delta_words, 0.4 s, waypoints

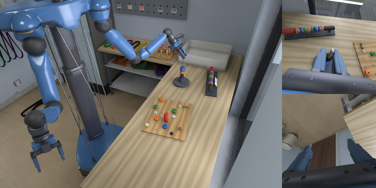R -459 762 473, 11 93 -36, 78 15 61, 94. L 299 734 1362, 57 71 -42, -59 0 -80, 20. Base. Camera 1003, -4 63 78, 100 6 0

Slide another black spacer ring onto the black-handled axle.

R right 0 L down 72 away 1 tipaway 0 close 20 B500500500
